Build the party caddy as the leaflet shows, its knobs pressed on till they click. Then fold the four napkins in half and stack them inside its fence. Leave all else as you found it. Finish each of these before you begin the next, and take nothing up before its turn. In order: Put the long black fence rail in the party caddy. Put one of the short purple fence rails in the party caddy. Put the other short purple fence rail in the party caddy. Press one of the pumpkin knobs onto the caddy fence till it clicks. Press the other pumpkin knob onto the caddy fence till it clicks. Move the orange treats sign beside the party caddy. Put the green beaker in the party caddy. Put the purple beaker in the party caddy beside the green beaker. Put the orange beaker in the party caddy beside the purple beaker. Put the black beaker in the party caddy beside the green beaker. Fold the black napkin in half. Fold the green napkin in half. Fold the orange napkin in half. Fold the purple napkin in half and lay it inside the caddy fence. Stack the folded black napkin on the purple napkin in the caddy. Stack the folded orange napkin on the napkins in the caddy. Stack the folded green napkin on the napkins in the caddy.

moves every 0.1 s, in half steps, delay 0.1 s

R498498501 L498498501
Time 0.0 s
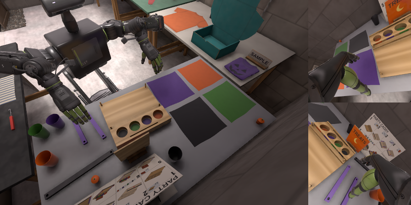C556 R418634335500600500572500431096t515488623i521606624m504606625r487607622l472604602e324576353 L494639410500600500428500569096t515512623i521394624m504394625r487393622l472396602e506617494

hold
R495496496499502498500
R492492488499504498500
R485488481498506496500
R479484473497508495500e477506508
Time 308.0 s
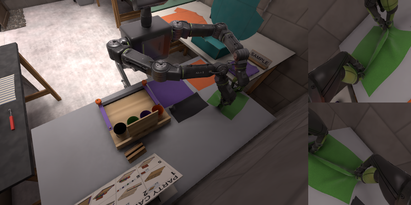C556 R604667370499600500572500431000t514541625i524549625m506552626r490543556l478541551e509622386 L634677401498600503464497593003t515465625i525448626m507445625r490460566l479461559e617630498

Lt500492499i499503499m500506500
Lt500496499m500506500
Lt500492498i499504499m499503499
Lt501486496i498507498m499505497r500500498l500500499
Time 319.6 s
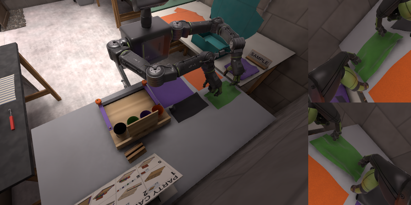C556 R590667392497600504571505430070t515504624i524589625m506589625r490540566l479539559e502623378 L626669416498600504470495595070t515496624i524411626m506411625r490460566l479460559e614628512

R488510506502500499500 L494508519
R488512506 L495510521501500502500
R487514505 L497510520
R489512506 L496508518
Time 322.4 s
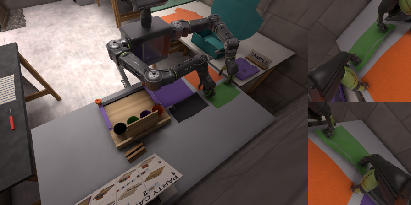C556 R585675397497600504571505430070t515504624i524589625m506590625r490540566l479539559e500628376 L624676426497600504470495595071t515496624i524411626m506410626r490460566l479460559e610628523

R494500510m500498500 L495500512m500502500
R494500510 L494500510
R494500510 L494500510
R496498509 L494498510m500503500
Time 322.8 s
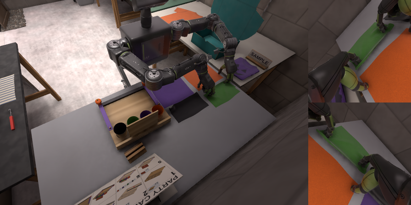C556 R585675399498600504571505430070t515504624i524589625m506591625r490540566l479539559e500628376 L623676428497600504470495595071t515496624i524411626m506410626r490460566l479460559e610628525

R496498509m501497500 L492498511
R493500508 L492500511m500502499
R493500508 L494498510
R495498507 L494498510
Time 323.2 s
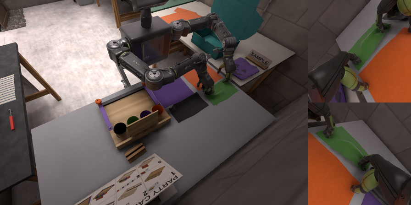C556 R584675401497600504571505430070t515504624i524589625m507589625r490540566l479539559e500628376 L622676430497600504470495595070t515496624i524411626m506412625r490460566l479460559e609627527

R496498509 L494498510
R494500510m499498501 L494498510
R495500507 L495498507m500500501
hold
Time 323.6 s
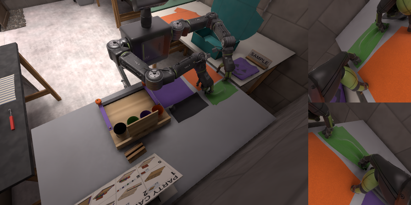C556 R583675402497600504571505430070t515504624i524589625m507590625r490540566l479539559e501628376 L621676432497600504470495595070t515496624i524410626m506412625r490460566l479460559e607627529

R496500502 Lm500500501
hold
Rm500496500
R497500499t500502500i500499500m500498500 L497498499t500497500m500501500
R501500497t501507500i499497500m500497499r500500499l500500499 L498498496t500492500i500502500m500503499r500500499l500500499
R503500496t500505500i500495500m500495500r500500501l500500501 L499498494t500495500i500504500m500504500r500501500l500501500
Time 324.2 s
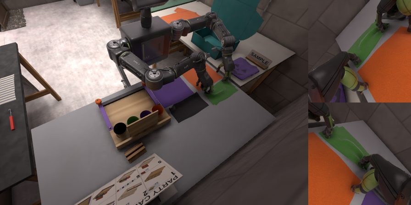C556 R583675403498600504571505430069t515505624i524589625m506591626r490540566l479539559e501628376 L621676432497600504470495595068t515495624i524410626m506412625r490460566l479460559e607627529

R503498496i500496500m500495500l500500501 L499498494r500501500
R500498496t500503500i500495500m500495500r500500501l500500501 L500498496t500498500i500504500m500505500r500500501
R500498496m500495500 L500498496i500504500
R502498495t500504500i500495500m500495500 L499498494t500496500i500504500m500505500
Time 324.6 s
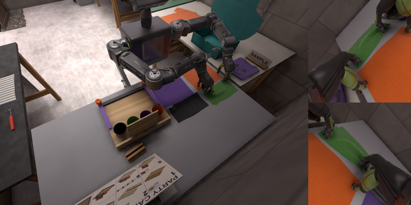C556 R584675402497600504571505430059t515510624i524583625m506586625r490540566l478539560e501628377 L621676431497600504470495595059t515490624i524415626m506417625r490460566l479461559e608627528

R503498496t500504500m500495500 L499496494t500496500i500504500
R503498496t500504500i500495500m500495500 L500496496t500496500i500505500m500505500
R501498497t500504500m500495500 L500498496t500496500i500505500
R501498497t500504500i500495500m500495500 L500498496t500496500i500505500m500505500
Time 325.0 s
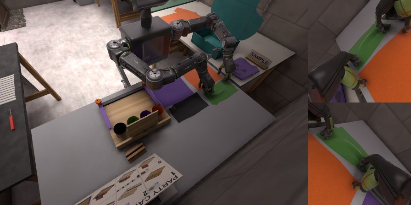C556 R585675401497600505571505430049t515515624i524578625m506581625r490540566l478539560e501628377 L622676430497600505470495595049t515485624i524421626m506422625r490460566l479461559e609627527

R503498496t500504500m500495500 L500498496t500496500i500505500
R503498496t500504500i500495500m500495500 L500496496t500496500i500506500m500505500
R501498497t500504500m500495500 L499496494t500496500
R501498497t500504500i500495500m500495500 L499496494t500496500i500505500m500505500
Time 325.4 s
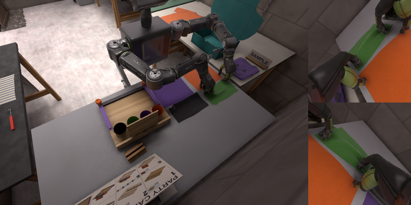C556 R586675400497600505571505430039t515519624i524572625m506575625r490540566l478539560e501628377 L622676429497600505470495595038t515481624i524427626m506427625r490460566l479461559e609627526

R503498496t500504500i500497500m500495500 L500498496t500496500
R503498496t500504500i500495500m500495500 L500498496t500496500i500505500m500505500
R501498497t500504500i500497500m500495500 L500498496t500496500
R500498496t500505500i500495500m500495500 L500498496t500496500i500505500m500505500
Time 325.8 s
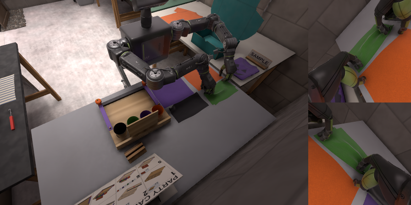C556 R587675399497600505571505430029t515524625i524567626m506570626r490540566l478539560e502629377 L623676428497600505470495595028t515476624i524433626m506432625r490460566l479461559e610628524

R500498496t500505500m500494500 L499496494t500496500
R503498496t500505500i500495500m500494500 Lt500496500i500505500m500505500
R503498496t500505500m500495500 L498496496t500495500
R501498497t500505500i500495500m500494500 L500498496t500495500i500505500m500505500
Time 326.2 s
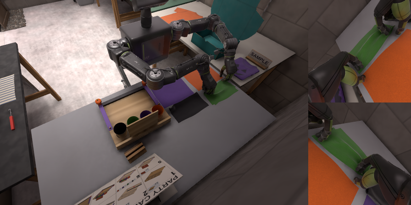C556 R588675398497600505571505430018t515530625i524562626m506564626r490540566l478539560e502629378 L623676427497600505470495595019t515471624i524438626m506438625r490460566l479461559e610628523

R501498497t500505500 L499498494t500495500
Rt500504499i500497499m500497498r500500499l500500499 L498498496t500499500i500502500m501500500
R500498500t499500500i500499500m500498499 Lt500495499i499504499m500502499r500500499l500499499
Rt499504500i500495500m500494500 Lt499496500i500506500m500505500l500499500
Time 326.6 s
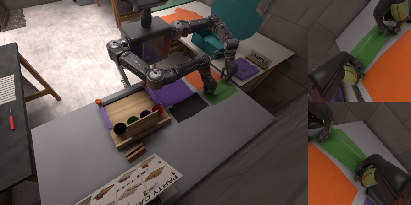C556 R588675398497600505571505430008t516535624i524558625m506559625r490540566l478539560e502629378 L623676425497600505470495595011t516467624i524442626m506441625r490460566l479461559e611628522

Ri500496500m500496500l501500500 Lt499496500m500505500
Rt500505500i500494500m500495500 Lt500497500i500505500m500504500l500500501
Rt500505500i500495500m500494500 Lt500496500i500506499m500505500
Rt500505500i500495500 Lt500496500i500506499
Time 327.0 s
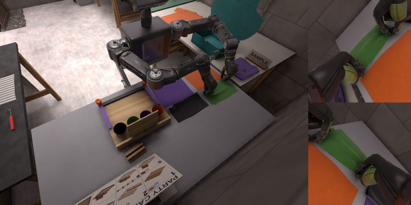C556 R588675398497600505571505430000t515539624i524553626m506554626r490540566l479539559e502629378 L623676426497600505470495595000t515462624i524448626m506446625r490460566l478461560e611628522

Rt500505500i500495499m500494500 Lt500496500m500505500
Rt500506500m500495499 Lt500495500m500505500
Rt500506499 Lt500494500
Rt501507498i498496499m500496498 Lt500493499
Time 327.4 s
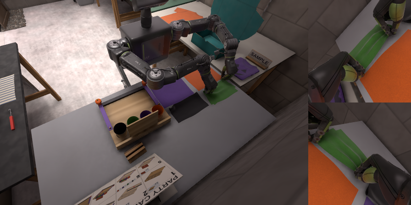C556 R588675398497600505571505430000t515541626i525549625m506550627r490540566l479539559e502629378 L623676426497600505470495595000t515460625i524452625m507451626r490460566l478461560e611628522

Rt501514495i497493497m499492496r500500498l500500498 Lt501494498i499502499
Rt502519494i497491497m499490495r500500497l500500497 Lt501490496i498504498m499506497r500500499l501500499
Rt502519494m499490495r500500497l501500497 Lt502485494i498507497m499508495r500500497l501500497
Rr500500497l501501497 Lt502482493i498507497m499509495
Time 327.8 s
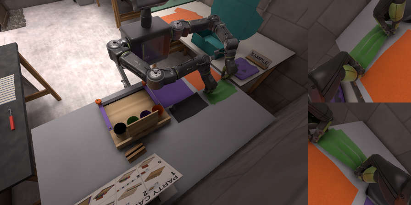C556 R588675398497600505571505430000t515543625i524548625m507549626r490540563l479539557e502629378 L623676426497600505470495595000t514460625i523454624m506452626r490460565l479461559e611628522

Rt501518493r500500497 Lr500500497l501500497
Rl500500498 Li497505498r500500497l501500498
Rr500501497l500500498 Li497505498r500500497l500500498
Rl500500498 Lr500500497l500500498
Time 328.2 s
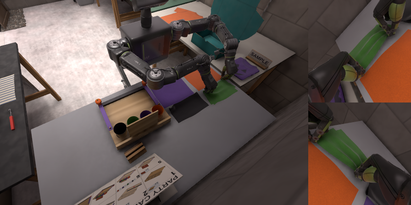C556 R588675398497600505571505430000t516543625i525547625m508548626r490540560l479540554e502629378 L623676426497600505470495595000t515460625i523454624m508452626r490460561l479461556e611628522

Rr500501497l500501498 Lr500500497l500500498
Rl500501498 Lr500499497l500499498
Rr500501498 Ll500499498
Rl500501499 Ll500499498
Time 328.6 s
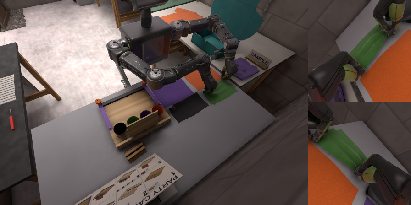C556 R588675398497600505571505430000t516543625i525547625m508548626r490541557l478541552e502629378 L623676426497600505470495595000t515459625i523454624m508452626r491460558l479460553e611628522

Rr500501499 Lr499499499
Rr499501499 Ll500499499
Lr499498499
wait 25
Lt500497500i500498501m498499500
Lt500498499i501495501m498497500r500501504l501501503
Lt501491497i500503499m498504498r500501506l501502505
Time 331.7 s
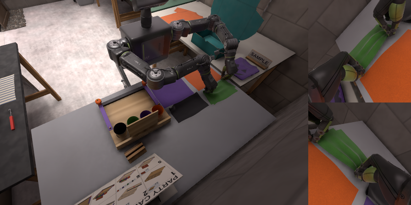C556 R588675398497600505571505430000t516543625i525547625m508548626r489543556l478542551e502629378 L623676426497600505470495595000t515460625i523453625m508452626r490458556l478458551e611628522

Lt502485494i498507497m499508496r500501504l501501503
Lt502483494i497508497m499510496r500499499l500500499
Li497507497
Lr500499497
